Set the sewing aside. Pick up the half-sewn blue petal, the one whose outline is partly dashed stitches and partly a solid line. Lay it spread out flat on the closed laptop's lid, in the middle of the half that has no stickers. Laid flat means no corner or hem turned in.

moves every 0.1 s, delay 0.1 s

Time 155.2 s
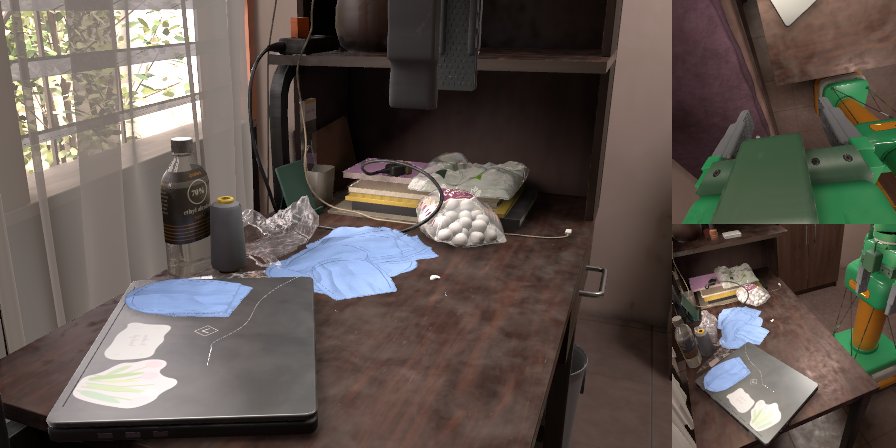C518 R517516367500600500541500591094e576428391

hold
R500504506500499500500
R500509514500497500494
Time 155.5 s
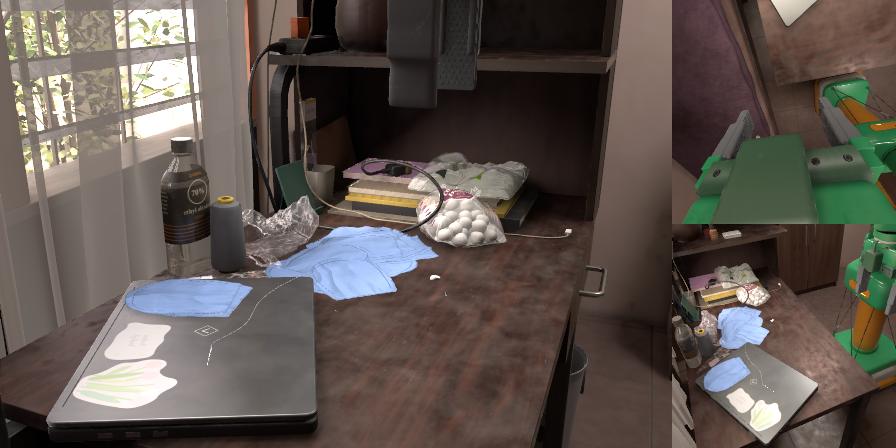C518 R517517369500600500540500592088e576428391

R499516523501495500500
R497522532501493500495
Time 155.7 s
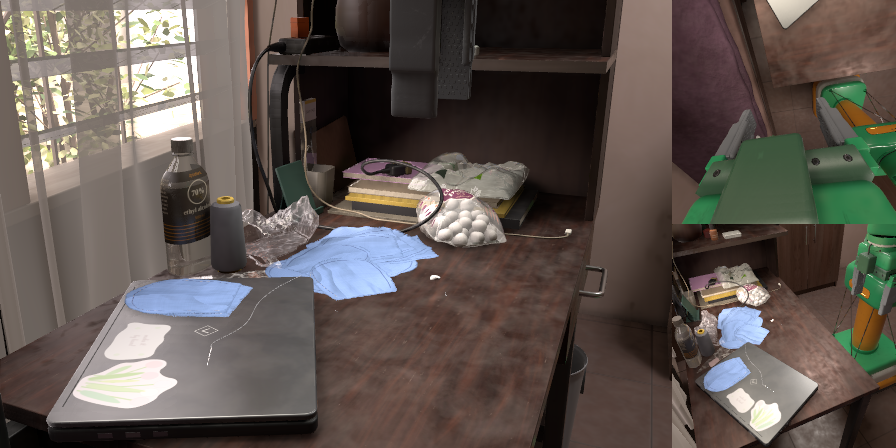C518 R516521375500600501535500594083e576429394

R497526539501491500500
R498528542501491500496
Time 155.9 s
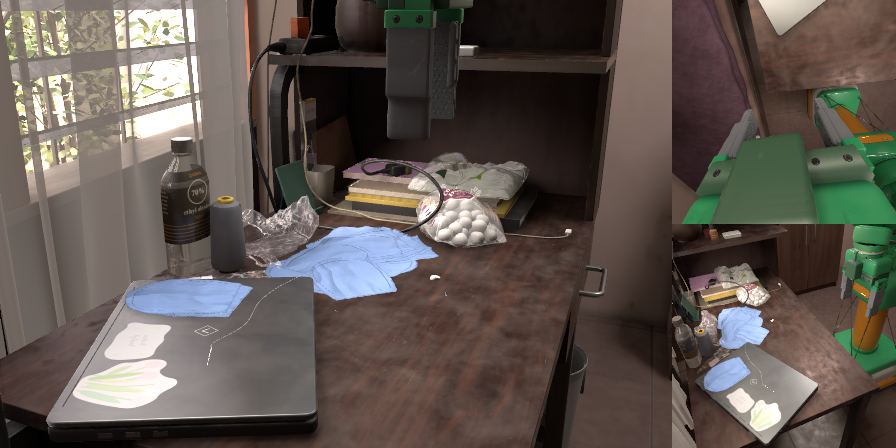C518 R516526382500600501530499595083e574430399

R497527542501491500500
R497528543502491500495
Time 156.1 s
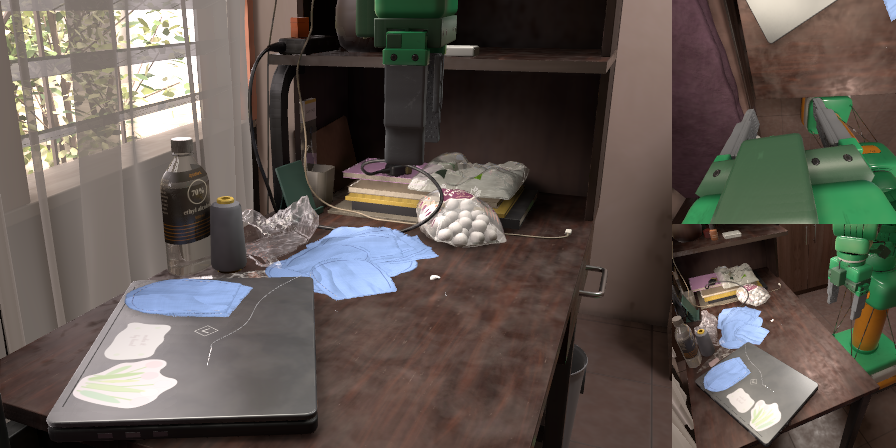C518 R515532391500600501524499597079e572433405

R497528542502490500500
R497527542501490500496
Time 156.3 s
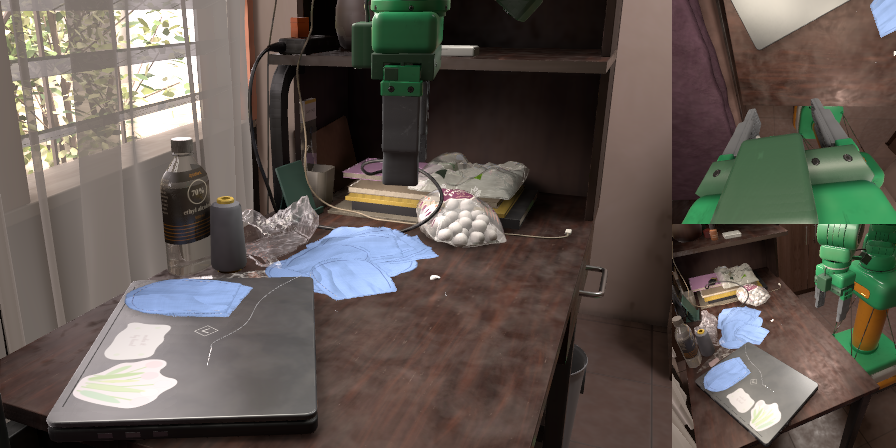C518 R514539400500600503516497599074e570435411

R497528542501491500500
R497529542502491501495
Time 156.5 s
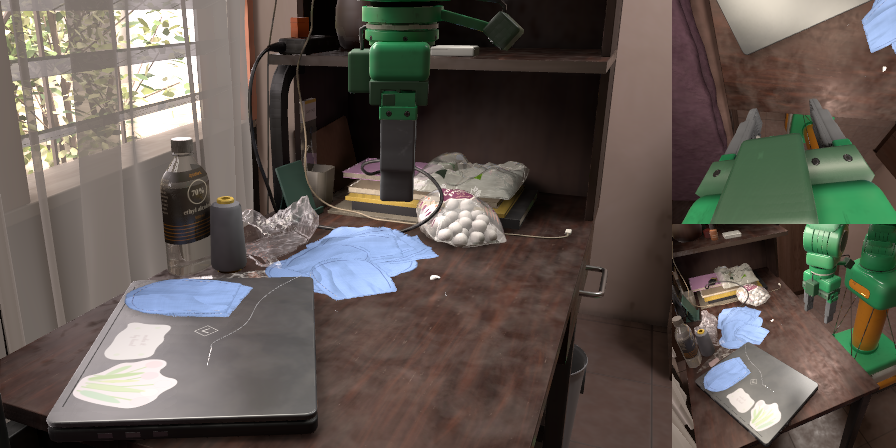C518 R513545409500600503509497600070e567439418

R498529542502491500500
R497528541502491500496
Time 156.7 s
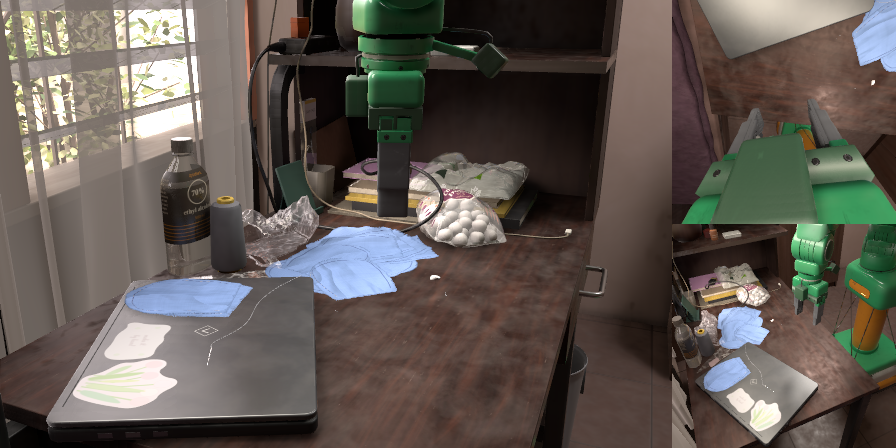C518 R513552419500600504502496600065e565442424

R497527542501491501500
R497527542501491501495
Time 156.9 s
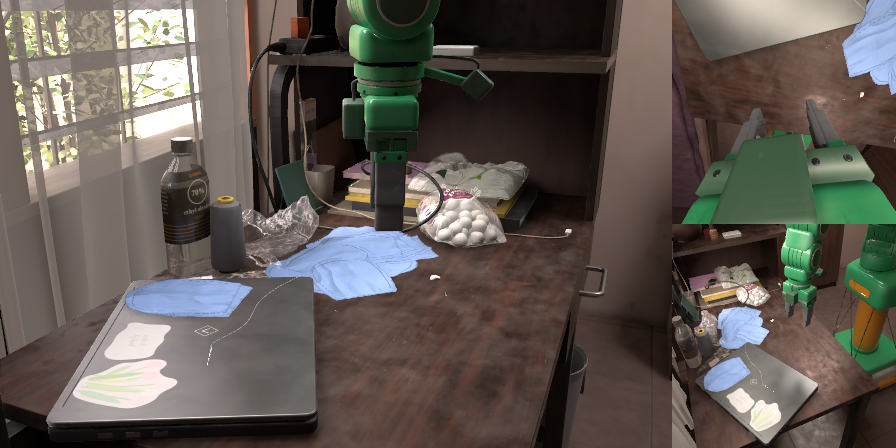C518 R512560431499600505493495600056e563446430

R497527542502491500500
R497527541502490500496
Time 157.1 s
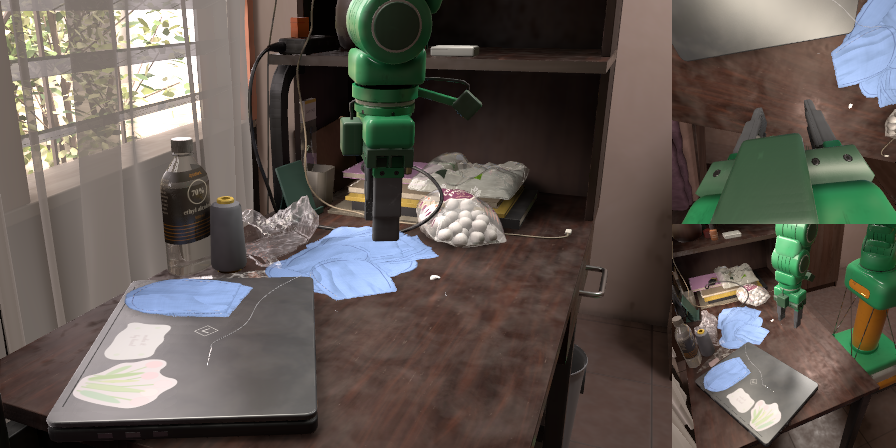C518 R511564437499600506488494599056e561450437

R498528541501490500500
R498529542501491500496
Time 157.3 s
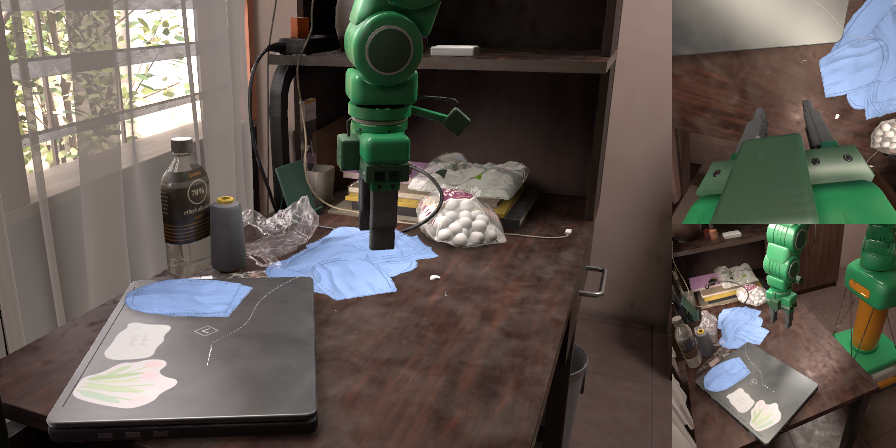C518 R511571447499600506480494598052e559455444

R497528541502491501500
R497526539502491501500
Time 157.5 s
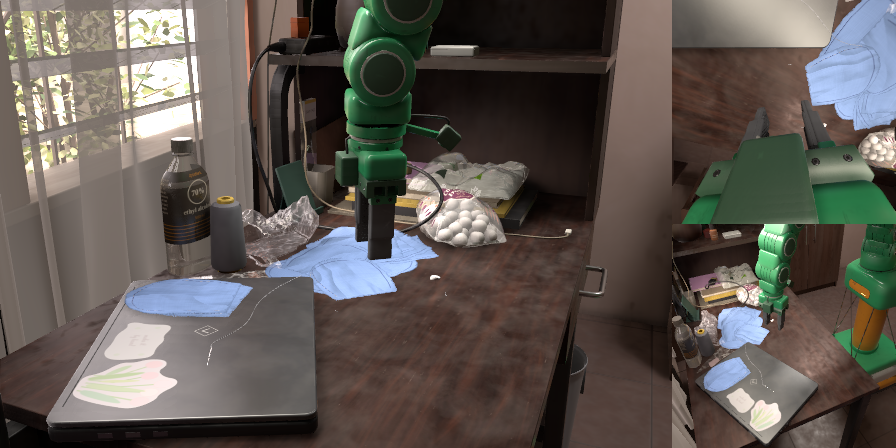C518 R510577456498600507473493596048e557460450

R498521533502493500500
R499516523501495500500
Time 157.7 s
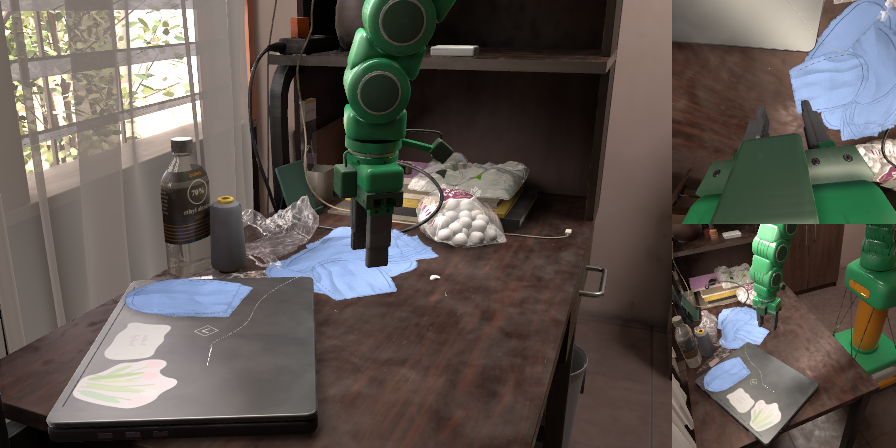C518 R509582463498600508468492594048e555464455

R499509513
R499503505501499501497
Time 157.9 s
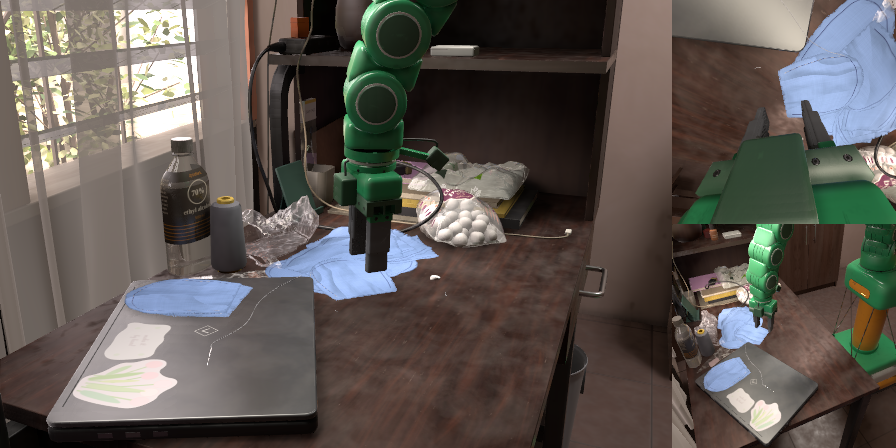C518 R509585467497600508466492594048e555466458

R499500501501499501497
R499499500500500500500
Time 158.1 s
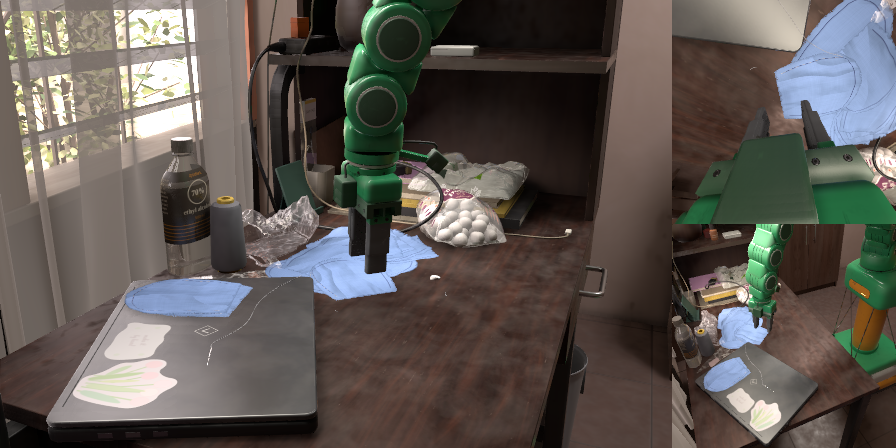C518 R509585467497600508465491593045e555466458

hold
hold
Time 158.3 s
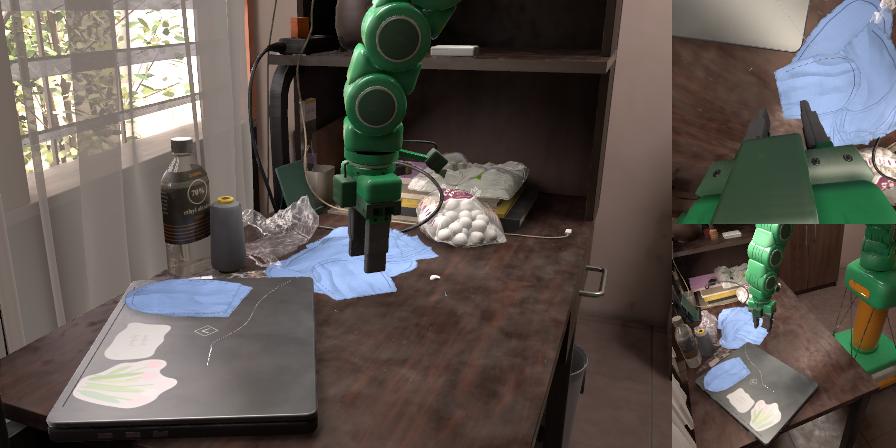C518 R509585467497600508465492593045e555466458

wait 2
R499504505
R499510510
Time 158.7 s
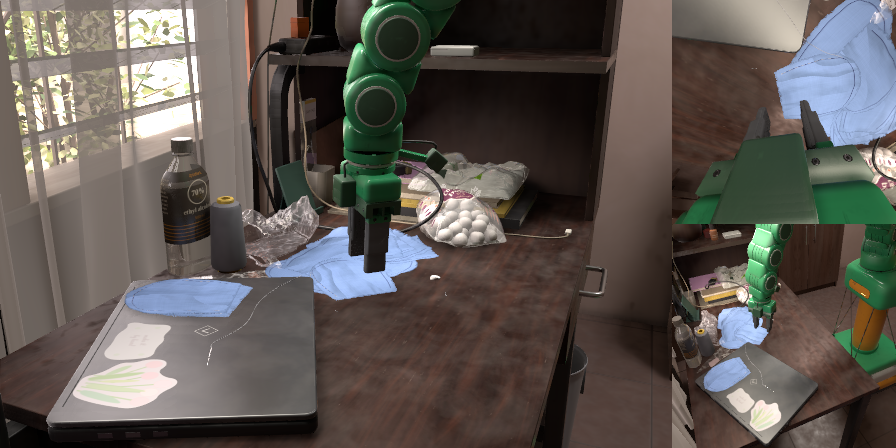C518 R509585467497600508465491593045e555467458

R498514514500501500500
R497515516
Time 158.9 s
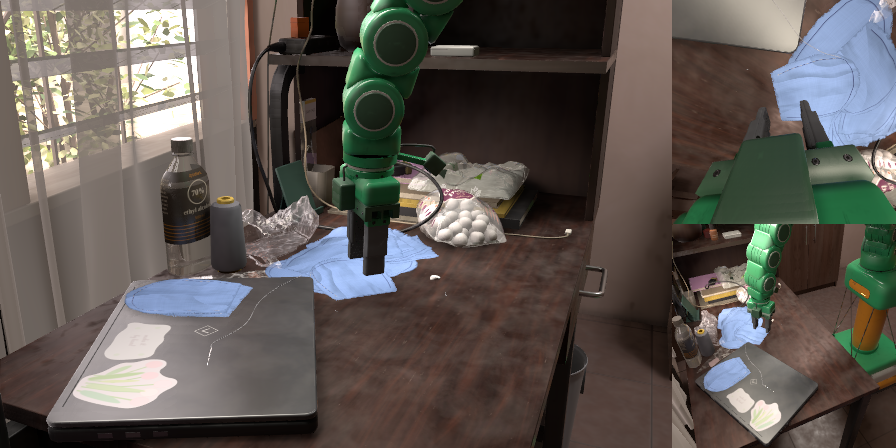C518 R509588471497600508466492594045e554470461

R497515516
R498515513
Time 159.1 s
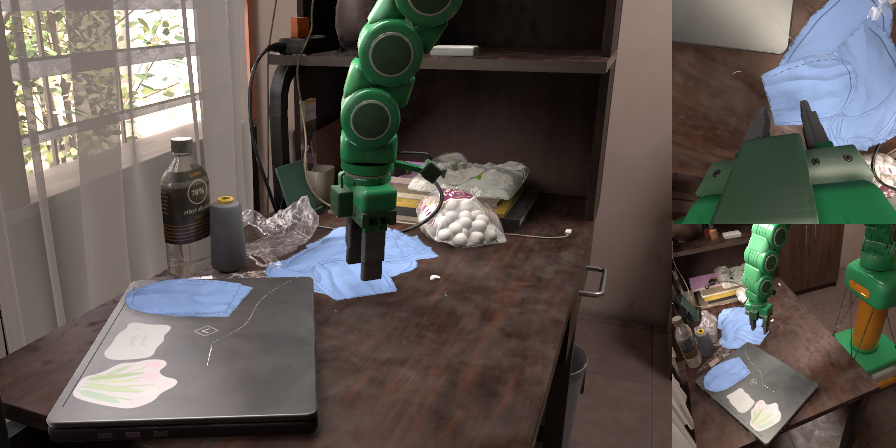C518 R508591473497600508466492594045e552473463

R500512508
R501509502
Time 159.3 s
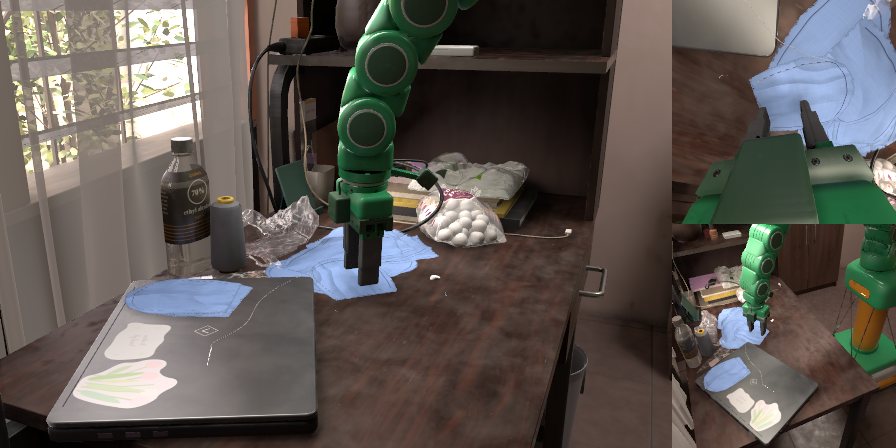C518 R507594476497600508466492594045e552476464

R501506500
R500504500500501500500
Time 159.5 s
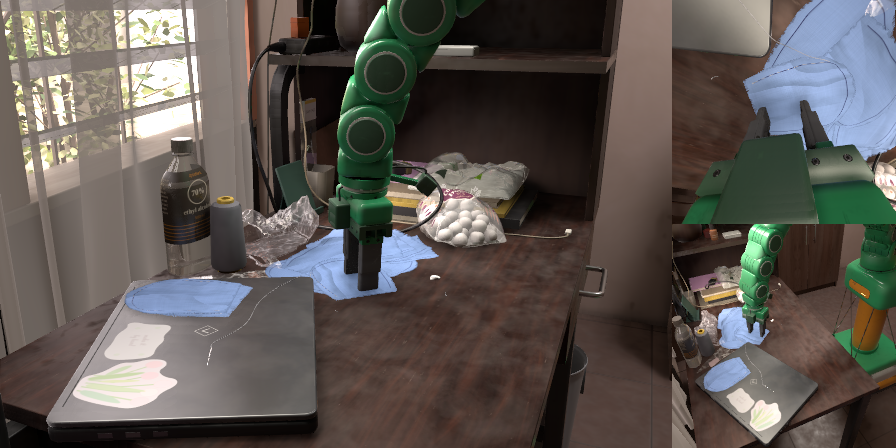C518 R507596476497600508466492594045e551476465

hold
hold
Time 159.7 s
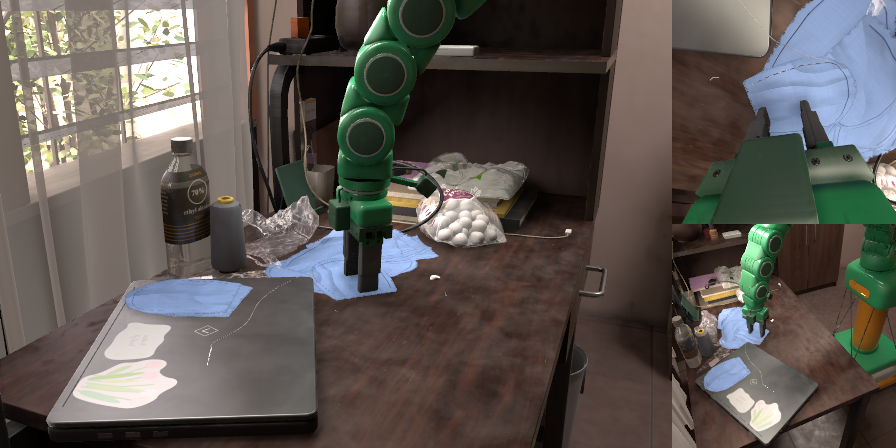C518 R507596476497600507467492594045e551476465

R503503493
R505502486
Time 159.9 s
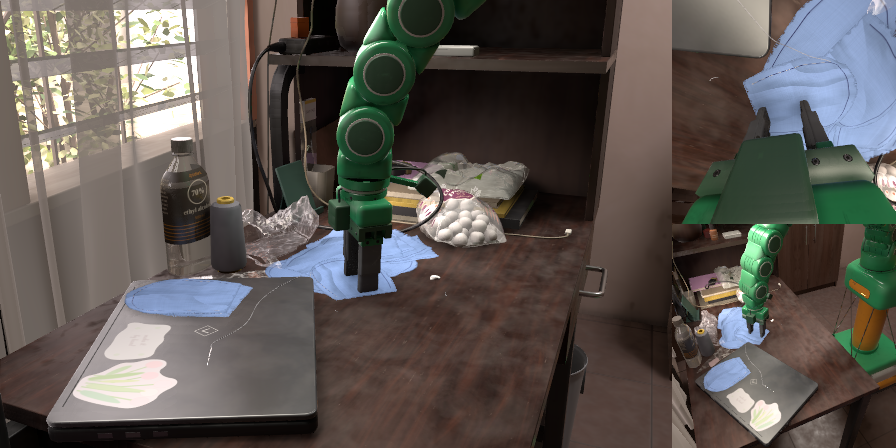C518 R508596476497600507467492594044e551476464

R506502484
R506502485
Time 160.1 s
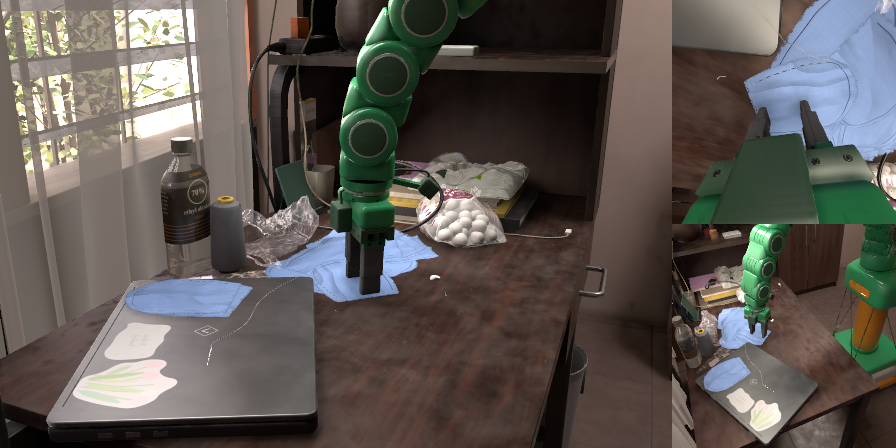C518 R509596472497600508467492594044e552475462

R504503491496500499500
R501505497492500497500
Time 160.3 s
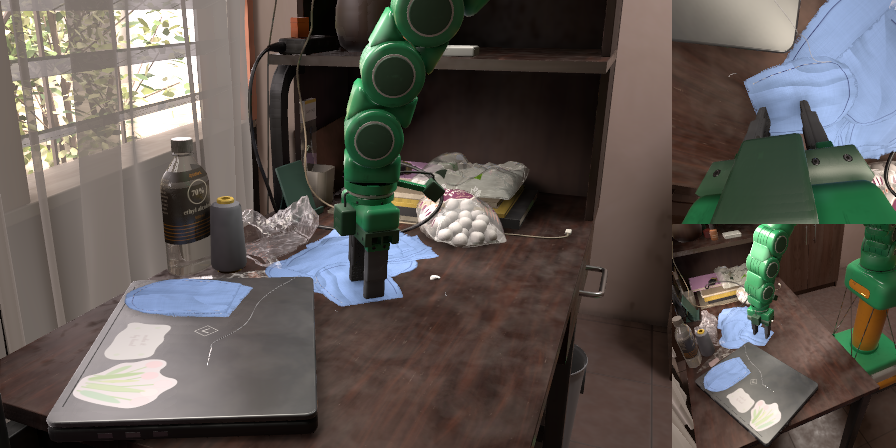C518 R510596470497600507467493594045e552475462

hold
R501503499498500499490
